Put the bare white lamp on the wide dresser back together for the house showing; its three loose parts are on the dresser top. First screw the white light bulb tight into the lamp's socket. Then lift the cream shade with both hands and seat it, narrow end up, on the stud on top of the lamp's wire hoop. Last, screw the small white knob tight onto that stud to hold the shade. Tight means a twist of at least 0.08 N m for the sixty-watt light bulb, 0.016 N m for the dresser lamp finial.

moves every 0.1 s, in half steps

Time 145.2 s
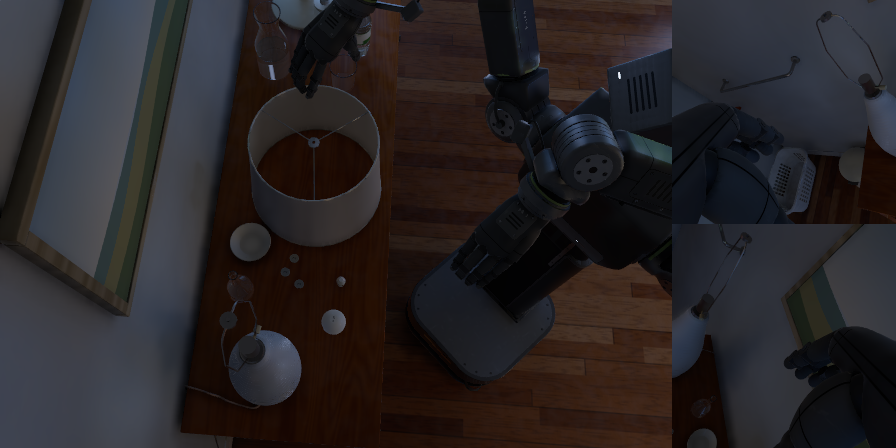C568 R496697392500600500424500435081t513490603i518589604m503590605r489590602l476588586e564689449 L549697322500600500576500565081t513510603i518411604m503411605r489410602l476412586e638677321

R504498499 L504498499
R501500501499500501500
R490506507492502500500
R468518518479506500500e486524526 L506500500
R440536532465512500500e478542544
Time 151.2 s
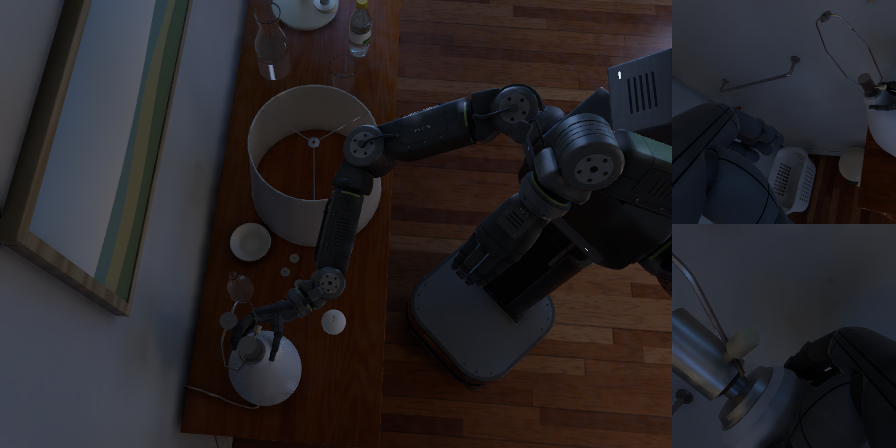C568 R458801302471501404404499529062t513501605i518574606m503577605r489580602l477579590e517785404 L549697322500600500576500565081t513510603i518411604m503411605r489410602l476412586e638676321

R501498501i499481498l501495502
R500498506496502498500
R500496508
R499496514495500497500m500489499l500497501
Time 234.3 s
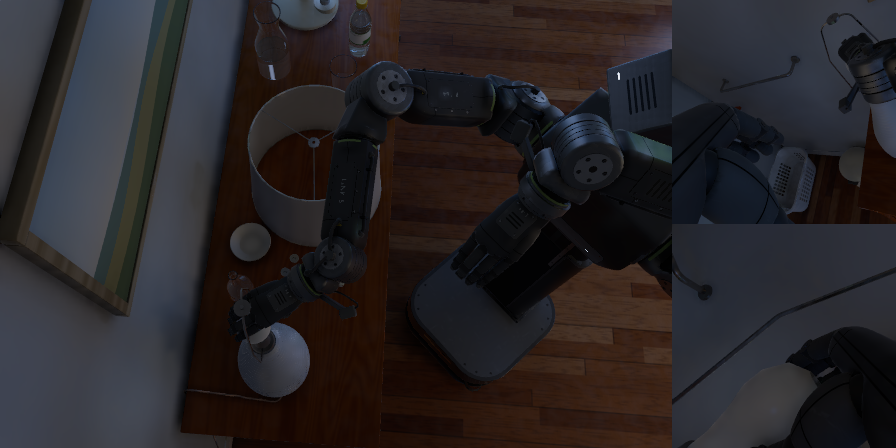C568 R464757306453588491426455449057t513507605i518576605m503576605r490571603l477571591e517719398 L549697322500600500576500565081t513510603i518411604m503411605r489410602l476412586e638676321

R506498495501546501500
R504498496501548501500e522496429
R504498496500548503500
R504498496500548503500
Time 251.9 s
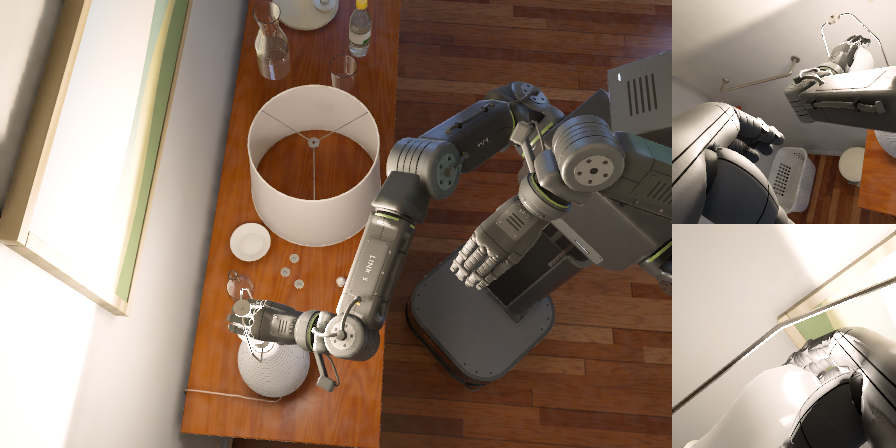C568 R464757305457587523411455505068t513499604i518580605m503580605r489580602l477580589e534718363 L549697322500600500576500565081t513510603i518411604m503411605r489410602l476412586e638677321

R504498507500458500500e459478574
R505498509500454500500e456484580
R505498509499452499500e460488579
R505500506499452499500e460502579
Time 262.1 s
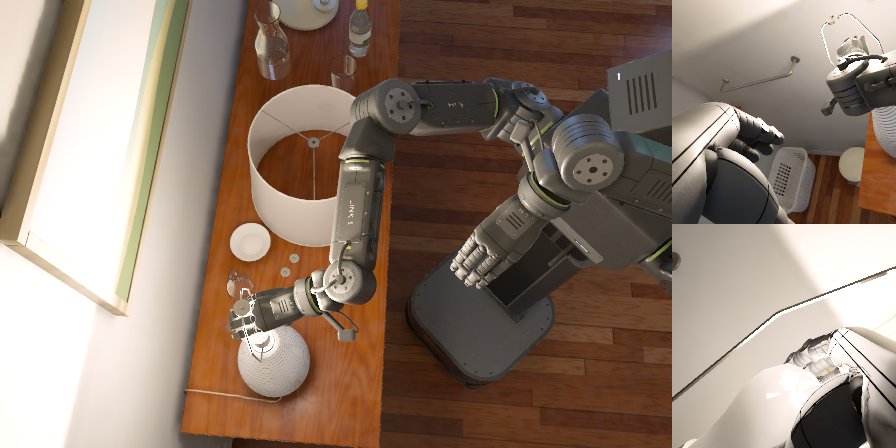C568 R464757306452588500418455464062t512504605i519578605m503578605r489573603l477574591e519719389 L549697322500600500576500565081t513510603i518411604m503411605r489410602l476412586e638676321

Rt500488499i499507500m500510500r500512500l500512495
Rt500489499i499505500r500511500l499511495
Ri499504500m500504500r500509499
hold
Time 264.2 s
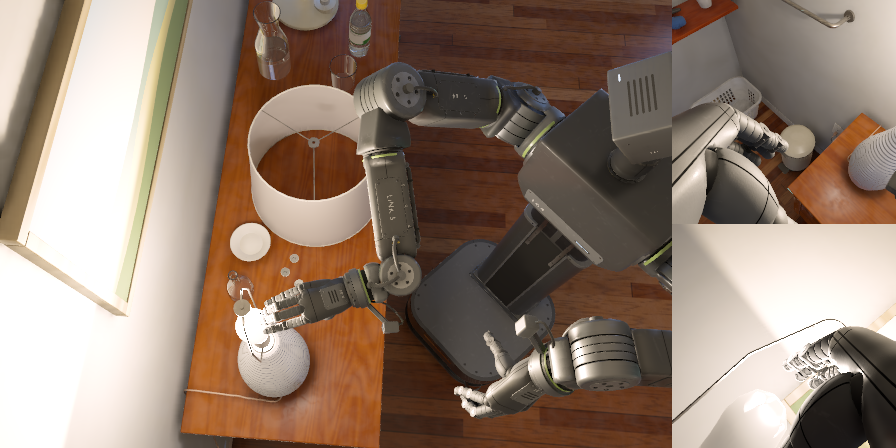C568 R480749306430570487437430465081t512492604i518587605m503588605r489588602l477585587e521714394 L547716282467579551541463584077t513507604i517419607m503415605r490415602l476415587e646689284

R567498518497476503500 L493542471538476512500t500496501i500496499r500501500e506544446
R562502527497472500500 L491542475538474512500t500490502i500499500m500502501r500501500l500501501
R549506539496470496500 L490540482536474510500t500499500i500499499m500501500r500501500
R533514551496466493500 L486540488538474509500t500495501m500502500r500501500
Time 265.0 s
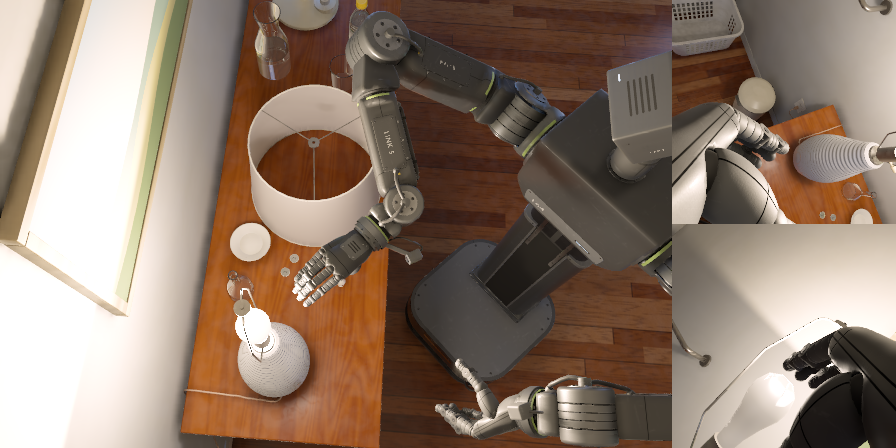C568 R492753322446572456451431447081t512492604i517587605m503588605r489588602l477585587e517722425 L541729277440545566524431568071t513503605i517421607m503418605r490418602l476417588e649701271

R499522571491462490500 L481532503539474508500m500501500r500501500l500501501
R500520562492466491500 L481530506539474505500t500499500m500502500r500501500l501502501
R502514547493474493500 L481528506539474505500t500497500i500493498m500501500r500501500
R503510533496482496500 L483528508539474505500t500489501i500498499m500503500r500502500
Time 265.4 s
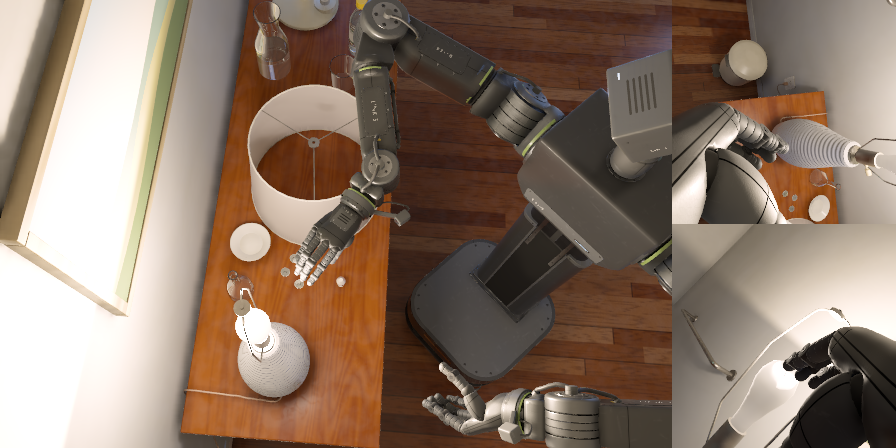C568 R492757332459572444459430441081t512492604i517587605m503588605r489588602l477585587e520736445 L536734278428526564517417553069t513501605i517419607m503419605r490419602l477419589e648704269

R502504517 L481528509539474505500t500499500i501497499m500501500
L479526513541474504500m500501500l500501501e486508496
L478526514540476502500
L478524517540476502500t500501500i500497498m500501500r500501500
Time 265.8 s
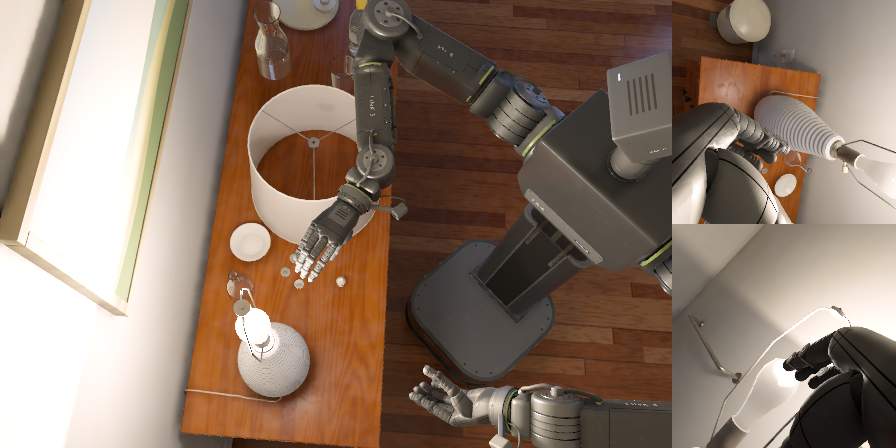C568 R492757333461572443460430441081t512492604i517587605m503588605r489588602l477585587e522738448 L532739280418510556512406533067t513500605i518421607m503421605r490420602l477420590e646706267

L479524522540476499500i500497498
L479524524540476499500t500499500i500499498m500502500r500502500l500501501
L479524527540476496500t500491500i500497499m500502500
L479526527540476496500t500499500i500494498l499500500
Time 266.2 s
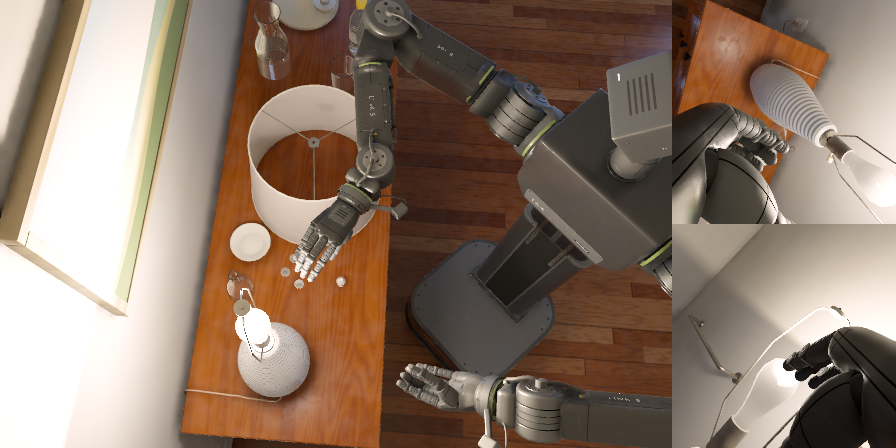C568 R492757333461572443460430441081t512492604i517587605m503588605r489588602l477585587e522738448 L527743284410498544508401510062t513495605i518419606m503423605r490422602l477422591e643707267

L479526530539476495500i500500499r500501500l500501500
L480526532539476495500t500503500m500501500r500501500
L480526534540478494500i500504500
L481526536540478494500t500499500i500504500m500501500r500502500l500499500
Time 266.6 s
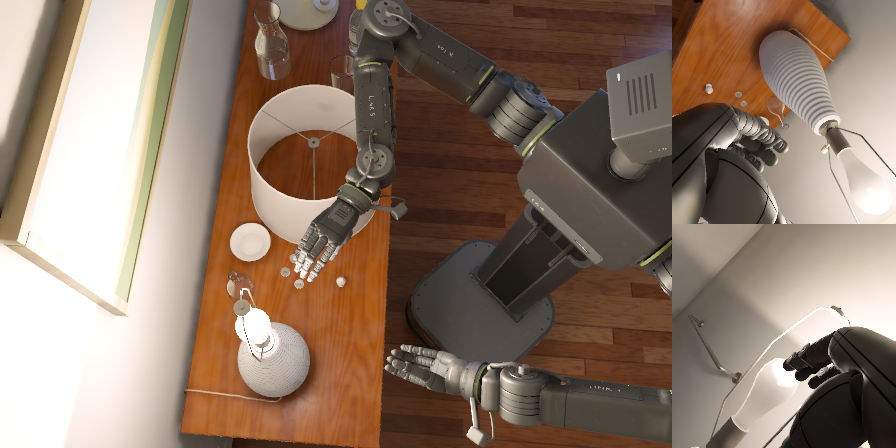C568 R492757333461572443460430441081t512492604i517587605m503588605r489588602l477585587e522738448 L522747289405492529504401486063t513498605i518421605m503424605r490423602l478425592e638707269

L481528539540480491500t500498500i500501500
L484528539540480491500t500488500i500505501m500503500
L487522536533482492500t500499500i500503500m500501500
L492518526524486494500t500492500i500506500m500503500
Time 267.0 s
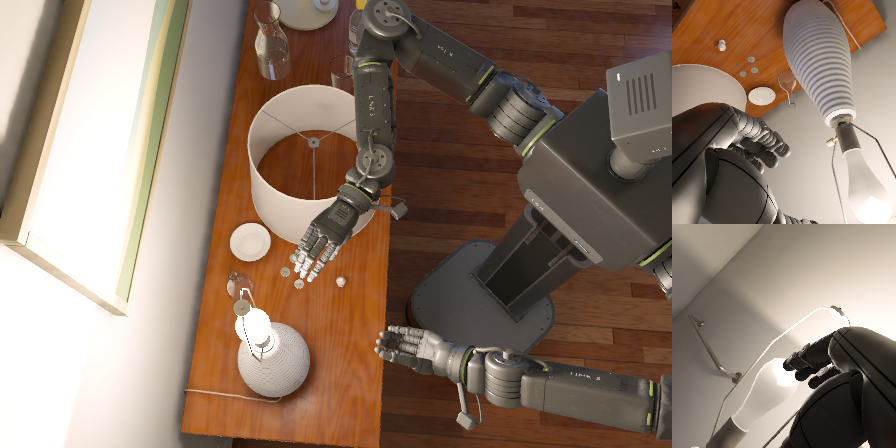C568 R492757333461572443460430441081t512492604i517587605m503588605r489588602l477585587e522738448 L518752295402491516503406465054t513492605i518425606m504425605r490424602l477423591e632708270

L496510517514492495500t500505499i500501499m499500500
Lm500499500
Lm500499500
Li500499500
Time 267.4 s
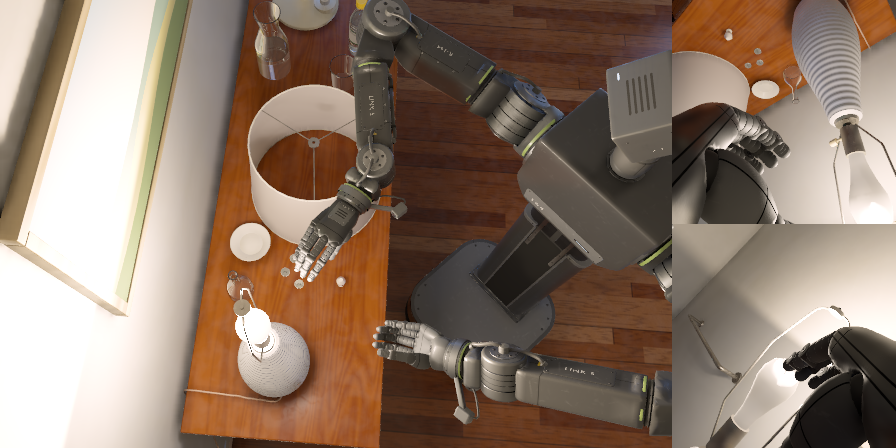C568 R492757333461572442460430441081t512492604i517587605m503588605r489588602l477585587e522738448 L518753296401492513502408461058t513496604i518426605m503425605r490424602l477423591e630708271

Lt500501500
hold
hold
L507498502
L508498500
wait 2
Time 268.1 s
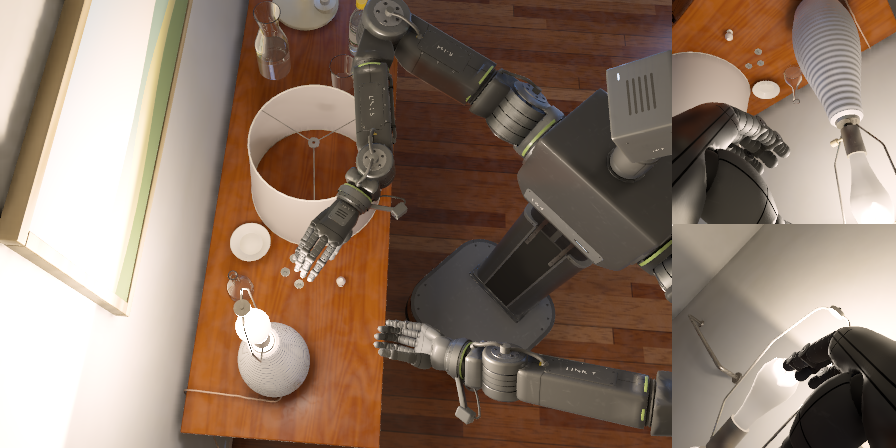C568 R492757333461572442460430441081t512492604i517587605m503588605r489588602l477585587e522738448 L518753296401492513502408461058t512496604i518425605m503425605r490424602l477423591e631707271

hold
hold
Re496514498
Re494526500
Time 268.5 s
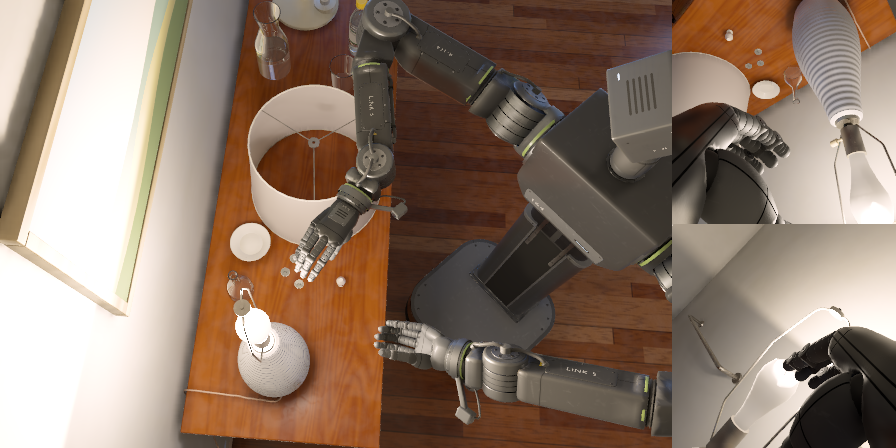C568 R492757333461572443460430441081t512492604i517587605m503588605r489588602l477585587e521739448 L518753296401492513502408461058t512496604i518425605m503425605r490424602l477423591e631707271

Re493540501
Re493542498
Re493540495
Re495540497 Le497502500
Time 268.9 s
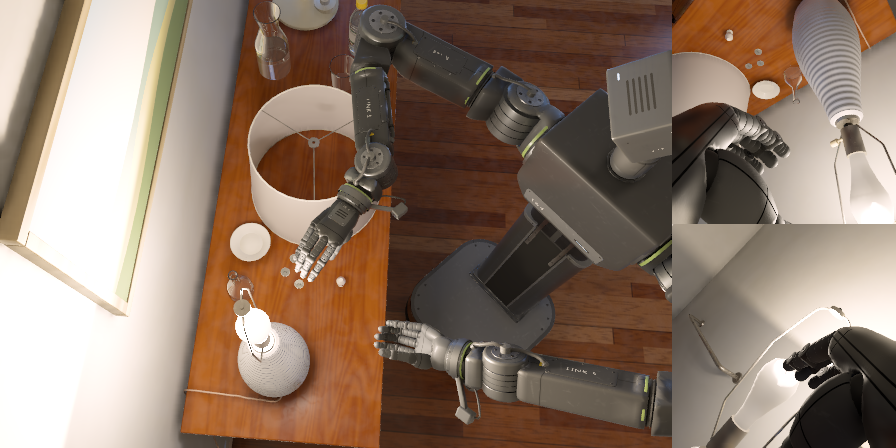C568 R492757333461572443460431440081t512492604i517587605m503588605r489588602l477585587e520745448 L518753296401492513502408461058t512496604i518425605m503425605r490424602l477423591e631707271

Re493538495
Re496540496 Le499502499
Re496540493 Le499502499
Re498542491
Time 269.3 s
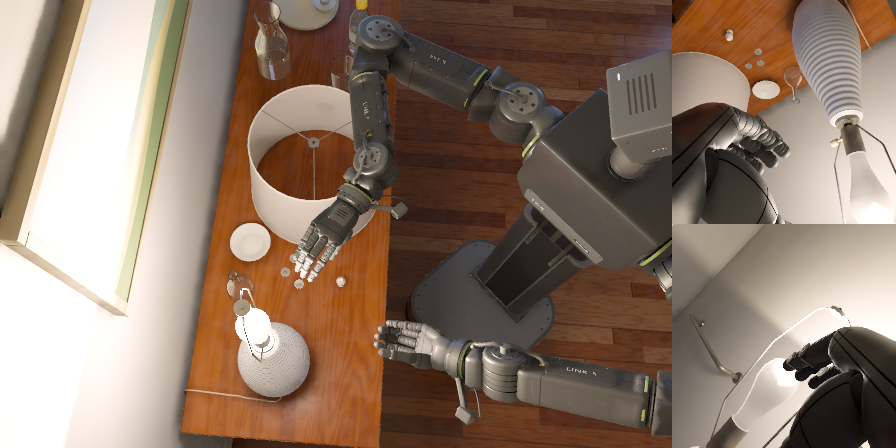C568 R492757333461572443460431440081t512492604i517587605m503588605r489588602l477585587e520752447 L518753296401492513502408461058t512496604i518425605m503425605r490424602l477423591e631707271

Re496546487
Re497552484
Re498556486
Re500564482
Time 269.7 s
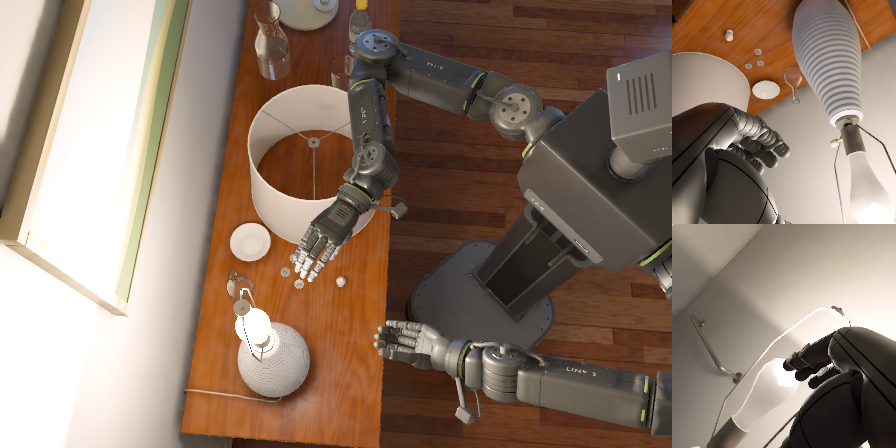C568 R492757333461572443460431440081t512492604i517587605m503588605r489588602l477585587e520761446 L518753296401492513502408461058t512496604i518425605m503425605r490424602l477423591e631707271

Re501572477
Re503584465
Re507594456
Re511602444
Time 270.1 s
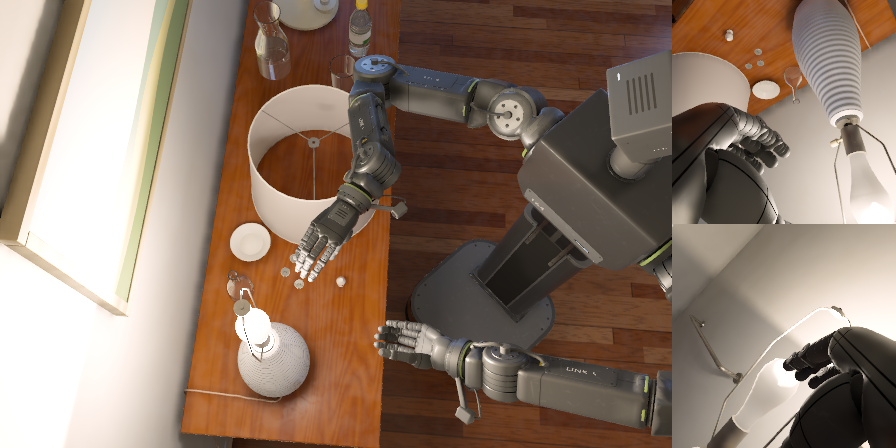C568 R492757333461572442460431440081t512492604i517587605m503588605r489588602l477585587e520774441 L518753296401492513502408461058t512496604i518425605m503425605r490424602l477423591e631707271

Re513584448
hold
hold
hold
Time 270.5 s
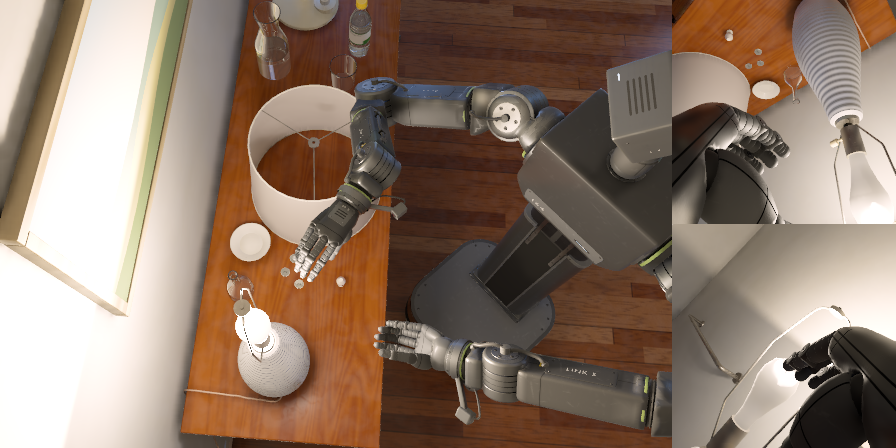C568 R492757333461572442460430441081t512492604i517587605m503588605r489588602l477585587e522785435 L518753296401492513502408461058t512496604i518425605m503425605r490424602l477423591e631707271

L504498502
hold
Rt500499500i501501500m501500500r500491501l500499501
R503500500t500498500i502502500m502501500r500470496l502481505
Rm502502500r502449474l505456495
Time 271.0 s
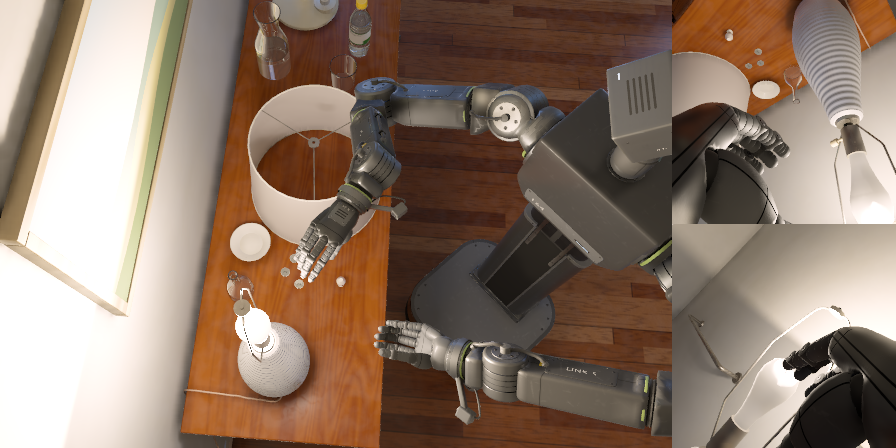C568 R492757333461572443460430441081t512490603i519588605m504588605r489567601l478574591e522785435 L518753296401492513502408461058t512496604i518425605m503425605r490424602l477423591e631707271

Rr502457459l506450473
Ri501501500r502478460l503469459
hold
Rl500500488
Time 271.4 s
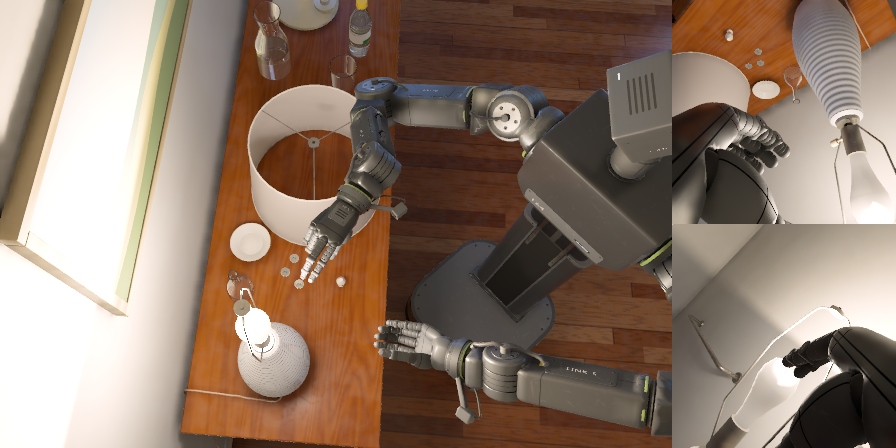C568 R492757333461572443460430441081t512490603i520589604m505589605r491534557l482533552e522785435 L518753296401492513502408461058t512496604i518425605m503425605r490424602l477423591e631707271

Rt500502501r500500497l500500496 Lt500499500i500501500m500501500r500502500l500501501
R501502507t500501501i500497501m500499500 L505506506504500499500
R498506515t500505501m500497500l501500498 L506520516513498496500t500498500r500501500
R491516535t500503501m500498500 L504540529522494491500t500496500i500502500r500502500l499501500
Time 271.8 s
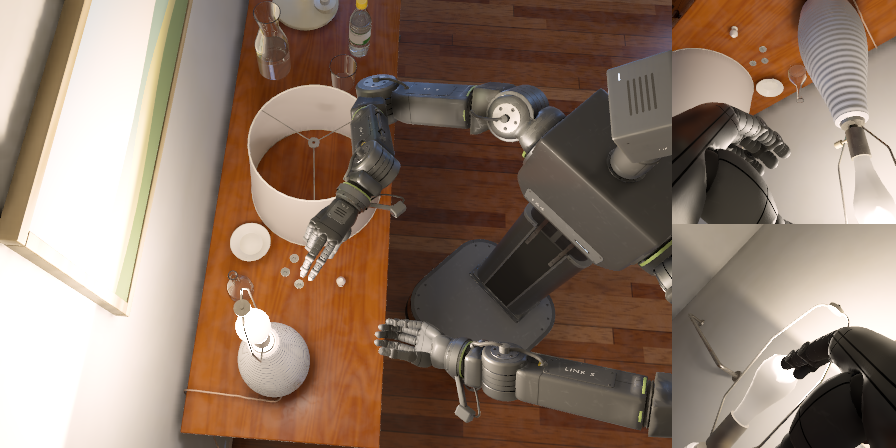C568 R491758335461572442460430441081t512493604i520587605m505588605r491534555l482532550e523784436 L518755298401493512501410457056t513495604i518426605m503426605r490426602l478426592e630708270

R483526556t500505500i500495500m500495500 L499556541530492486500t500491500i500504500m500502500r500503500
R475538577t500505500m500495500 L496566549536490484500t500497500i500501500m500501500l499500500
R468546593i500496500 L493564555541488482500t500492500i500505500m500503500r500503500l500500499
R466550600500500500500t500504500i500496500m500495500e566474597 L493558558541488482500t500502500i500502500m500503500l500499499
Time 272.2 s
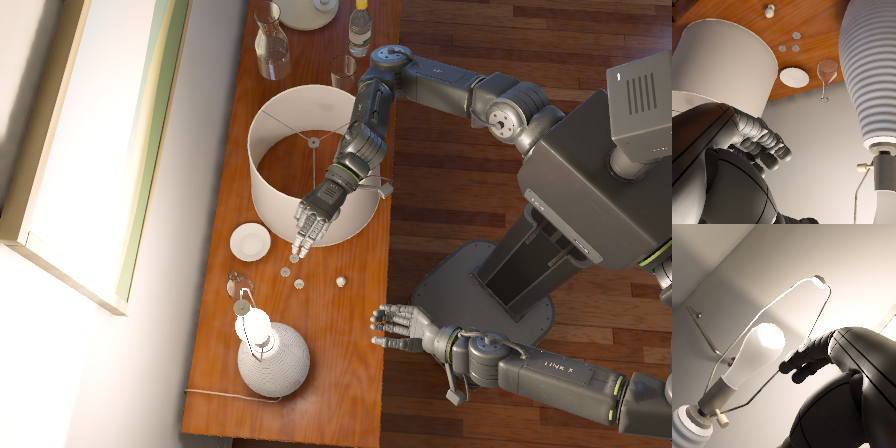C568 R486765349461572442460430441071t513499604i520581605m505583605r491533555l482532550e530780452 L517767306400501504496422437046t513488604i518430605m503428605r490429602l478430593e624714269

R466552603t500504500i500495500m500495500e571490582 L491554559539488481500t500501500i500501500m500501500r500501500l500501500
R465554604t500505500m500495500 L491548559539488481500t500501500i500501500r500501500l499499499
R465554604t500504500i500496500m500495500 L491544562539486481500m500501500l499497499
R463554606t500505500i500495500m500495500 L491538565539486481500t500498500m500501500r500502500l499498498
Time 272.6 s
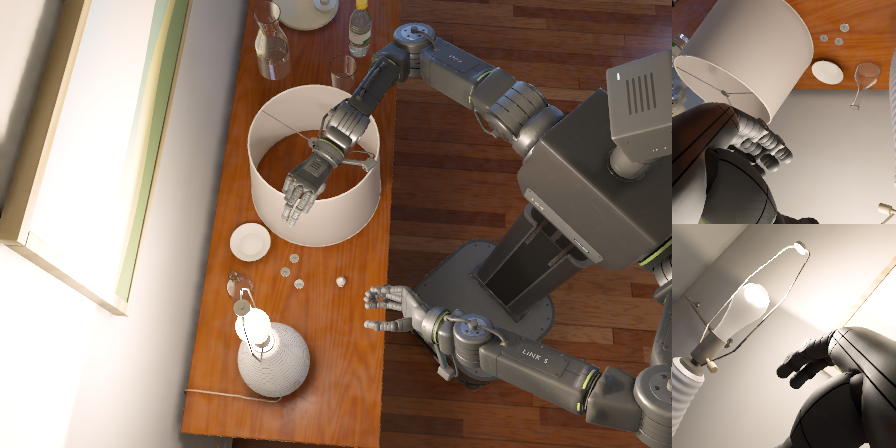C568 R479775367461571442460430441060t513504604i520576605m505576605r491533555l482532550e542779466 L514776317401513498494440420046t513489604i517432605m503429605r490430602l478432593e617721270

R463552609i500495500m500495500e560500540 L492534566539486481500t500492500i500504500m500503500r500503500l499499498
R467546613t500505500i500495500m500495500e560522524 L492530569539486481500t500499500i500502500l499496498
R474538615t500502500i500499500m500499500 L492526572539486481500t500496500i500503500l500500499
R487528617t500507500i500497500m500497500r500500499l500501499 L493524573538486479500t500503500i500499500m500502500
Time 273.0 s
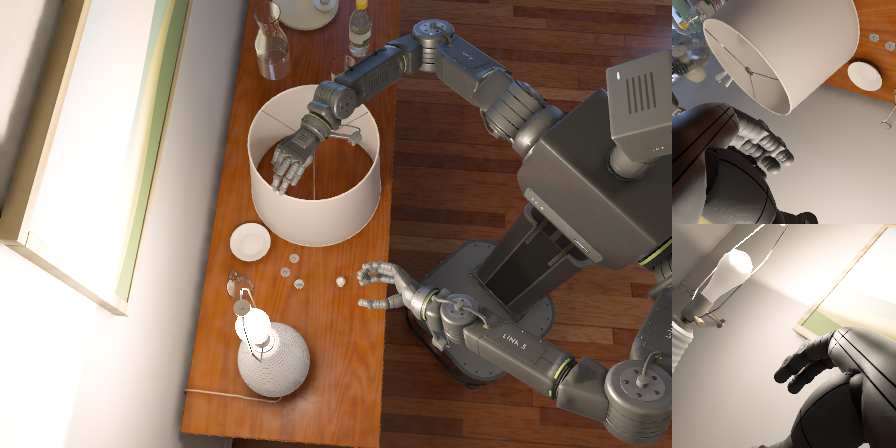C568 R473783386461572442460430441051t513508604i520571605m505572605r491533555l482532550e554783471 L512782329404526494496462408039t513485604i517435605m503432605r490433602l477430592e609727272

R499518619500498500500t500504500i500496500m500495500r500501500l500501500 L493520573538486479500l500502500
R508510622t500504500i500495500 L495518575537486478500i500499500
R512506624t500503500i500495500m501495500r500500501 L496516576537486478500
R515504624t500504500i500495500m501495500e537520499 L499514579537484478500
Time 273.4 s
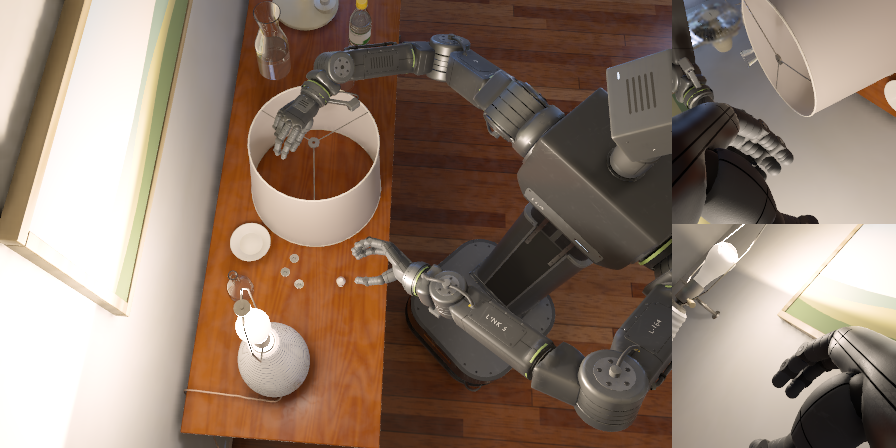C568 R473785408461571442460430441040t513513605i520565605m505566605r491534556l482533550e564792470 L510786343409541492501484401042t513487604i517433605m503433605r490433602l477431592e602732277

R515502624500498500500t500504500i500496500m500495500 L499512579537484478500
R515502624t500504500i500495500m500495500 L500510581537486478500
R513502625t500501500i500499500m500499500 L501508582537486478500
R514502617501498499500t500504499i500497499m500497499r500500499 L504508582537486478500
